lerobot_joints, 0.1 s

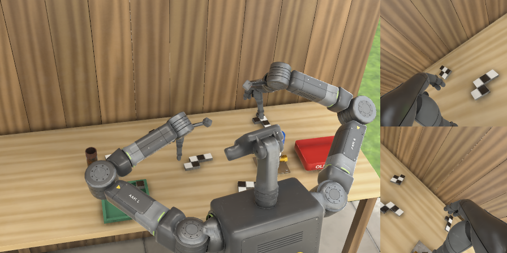R joints 128 46 -78 107 86 -97 60, 487 -181 288, 0 0 -100, 100 0 0, 96, tips 15 -12 123, 21 106 124, 4 106 125, -13 107 122, -28 104 102. L joints 107 37 -79 112 66 -91 70, 522 103 143, 0 0 -100, -100 4 0, 83, tips 15 2 125, 24 -96 125, 6 -96 125, -10 -40 66, -21 -39 60. Torso joints 179. Base. Camera -776 575 1420, 71 -29 -65, -36 -93 2
{"right_j1.pos": 128.3, "right_j2.pos": 45.9, "right_j3.pos": -77.9, "right_j4.pos": 106.5, "right_j5.pos": 86.1, "right_j6.pos": -97.5, "right_j7.pos": 59.8, "right_grip.pos": 100, "right_thumb_x.pos": 14.9, "right_thumb_y.pos": -12.0, "right_thumb_z.pos": 123.1, "right_index_x.pos": 21.1, "right_index_y.pos": 105.6, "right_index_z.pos": 124.2, "right_middle_x.pos": 3.9, "right_middle_y.pos": 106.3, "right_middle_z.pos": 125.3, "right_ring_x.pos": -12.6, "right_ring_y.pos": 106.7, "right_ring_z.pos": 121.6, "right_little_x.pos": -28.2, "right_little_y.pos": 104.3, "right_little_z.pos": 102.2, "left_j1.pos": 106.9, "left_j2.pos": 37.1, "left_j3.pos": -78.7, "left_j4.pos": 111.9, "left_j5.pos": 66.0, "left_j6.pos": -90.6, "left_j7.pos": 69.9, "left_grip.pos": 86, "left_thumb_x.pos": 15.1, "left_thumb_y.pos": 1.8, "left_thumb_z.pos": 124.5, "left_index_x.pos": 23.8, "left_index_y.pos": -95.6, "left_index_z.pos": 125.5, "left_middle_x.pos": 5.8, "left_middle_y.pos": -96.1, "left_middle_z.pos": 125.3, "left_ring_x.pos": -10.0, "left_ring_y.pos": -39.8, "left_ring_z.pos": 66.2, "left_little_x.pos": -21.4, "left_little_y.pos": -38.9, "left_little_z.pos": 60.0, "t1.pos": 178.8, "forward.pos": 0.0, "left.pos": 0.0, "turn_left.pos": 0.0}

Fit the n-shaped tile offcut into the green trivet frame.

{"right_j1.pos": 128.3, "right_j2.pos": 45.9, "right_j3.pos": -78.0, "right_j4.pos": 106.6, "right_j5.pos": 86.1, "right_j6.pos": -97.4, "right_j7.pos": 59.9, "right_grip.pos": 100, "right_thumb_x.pos": 14.9, "right_thumb_y.pos": -12.0, "right_thumb_z.pos": 123.1, "right_index_x.pos": 21.1, "right_index_y.pos": 105.6, "right_index_z.pos": 124.3, "right_middle_x.pos": 3.9, "right_middle_y.pos": 106.3, "right_middle_z.pos": 125.3, "right_ring_x.pos": -12.6, "right_ring_y.pos": 106.7, "right_ring_z.pos": 121.6, "right_little_x.pos": -28.2, "right_little_y.pos": 104.3, "right_little_z.pos": 102.2, "left_j1.pos": 103.2, "left_j2.pos": 28.8, "left_j3.pos": -81.3, "left_j4.pos": 106.3, "left_j5.pos": 60.4, "left_j6.pos": -88.0, "left_j7.pos": 72.5, "left_grip.pos": 86, "left_thumb_x.pos": 15.1, "left_thumb_y.pos": 1.8, "left_thumb_z.pos": 124.3, "left_index_x.pos": 23.9, "left_index_y.pos": -95.8, "left_index_z.pos": 125.4, "left_middle_x.pos": 5.9, "left_middle_y.pos": -96.3, "left_middle_z.pos": 125.3, "left_ring_x.pos": -10.0, "left_ring_y.pos": -40.6, "left_ring_z.pos": 66.2, "left_little_x.pos": -21.3, "left_little_y.pos": -38.5, "left_little_z.pos": 59.7, "t1.pos": 178.9, "forward.pos": 0.0, "left.pos": 0.0, "turn_left.pos": 0.0}
